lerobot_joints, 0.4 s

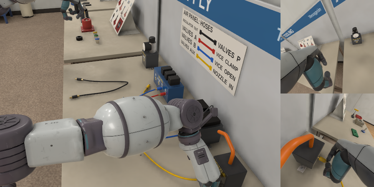R joints 142 55 -119 65 -104 81 -69, 870 -656 29, 18 14 -97, -11 -98 -17, 0, tips 25 44 132, 28 68 134, 8 54 89. L joints 153 69 -89 116 75 -98 68, 677 377 283, 0 0 -100, -90 -44 0, 13, tips 24 -35 133, 26 -82 135, 8 -54 93. Torso joints 304. Base. Camera 515 -1001 678, 31 77 -56, 92 -38 -1
{"right_j1.pos": 141.9, "right_j2.pos": 55.2, "right_j3.pos": -118.6, "right_j4.pos": 65.4, "right_j5.pos": -104.2, "right_j6.pos": 81.1, "right_j7.pos": -68.6, "right_grip.pos": 0, "right_thumb_x.pos": 24.7, "right_thumb_y.pos": 43.8, "right_thumb_z.pos": 131.9, "right_index_x.pos": 27.6, "right_index_y.pos": 68.2, "right_index_z.pos": 133.8, "right_middle_x.pos": 8.5, "right_middle_y.pos": 53.5, "right_middle_z.pos": 88.6, "left_j1.pos": 152.6, "left_j2.pos": 68.9, "left_j3.pos": -89.0, "left_j4.pos": 116.0, "left_j5.pos": 75.1, "left_j6.pos": -97.5, "left_j7.pos": 68.4, "left_grip.pos": 11, "left_thumb_x.pos": 24.2, "left_thumb_y.pos": -34.5, "left_thumb_z.pos": 133.2, "left_index_x.pos": 25.9, "left_index_y.pos": -82.1, "left_index_z.pos": 135.3, "left_middle_x.pos": 8.4, "left_middle_y.pos": -54.2, "left_middle_z.pos": 93.2, "t1.pos": 304.5, "forward.pos": 0.0, "left.pos": 0.0, "turn_left.pos": 0.0}

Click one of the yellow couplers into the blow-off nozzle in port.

{"right_j1.pos": 141.6, "right_j2.pos": 54.5, "right_j3.pos": -118.4, "right_j4.pos": 64.0, "right_j5.pos": -103.6, "right_j6.pos": 81.3, "right_j7.pos": -69.5, "right_grip.pos": 0, "right_thumb_x.pos": 25.3, "right_thumb_y.pos": 52.9, "right_thumb_z.pos": 128.5, "right_index_x.pos": 28.7, "right_index_y.pos": 60.4, "right_index_z.pos": 130.6, "right_middle_x.pos": 8.5, "right_middle_y.pos": 54.3, "right_middle_z.pos": 82.8, "left_j1.pos": 152.6, "left_j2.pos": 68.8, "left_j3.pos": -89.1, "left_j4.pos": 115.9, "left_j5.pos": 75.1, "left_j6.pos": -97.5, "left_j7.pos": 68.4, "left_grip.pos": 11, "left_thumb_x.pos": 24.5, "left_thumb_y.pos": -34.3, "left_thumb_z.pos": 133.6, "left_index_x.pos": 25.9, "left_index_y.pos": -81.7, "left_index_z.pos": 135.7, "left_middle_x.pos": 7.7, "left_middle_y.pos": -54.2, "left_middle_z.pos": 92.8, "t1.pos": 304.5, "forward.pos": 0.1, "left.pos": 0.0, "turn_left.pos": 0.0}
